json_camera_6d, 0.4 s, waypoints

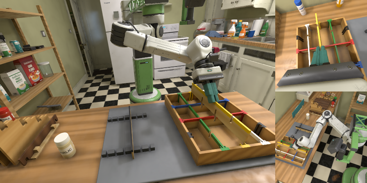R 285 30 470, 13 97 -23, -99 12 -4, 4. Base. Camera 1247, -8 -88 -47
{"arm": {"position": [0.285, 0.030, 0.470], "rotation": [0.012, -0.230, -0.973, -0.992, 0.120, -0.041], "gripper": 0.004}, "base": [0.000, 0.000, 0.000]}

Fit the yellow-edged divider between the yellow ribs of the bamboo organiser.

{"arm": {"position": [0.286, 0.044, 0.477], "rotation": [0.015, -0.229, -0.973, -0.992, 0.117, -0.043], "gripper": 0.000}, "base": [0.000, 0.000, 0.000]}
